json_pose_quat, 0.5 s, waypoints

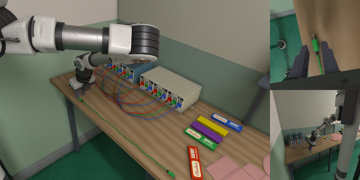R 535 158 44, 1 35 -94, 100 1 1, 23. Base. Camera 152 -550 631, 61 55 -58, 70 -71 6
{"arm": {"position": [0.535, 0.158, 0.044], "rotation": [0.125, -0.692, -0.699, -0.130], "gripper": 0.023}, "base": [0.000, 0.000, 0.000]}

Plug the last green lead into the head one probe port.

{"arm": {"position": [0.535, 0.158, 0.017], "rotation": [0.124, -0.692, -0.699, -0.129]}}
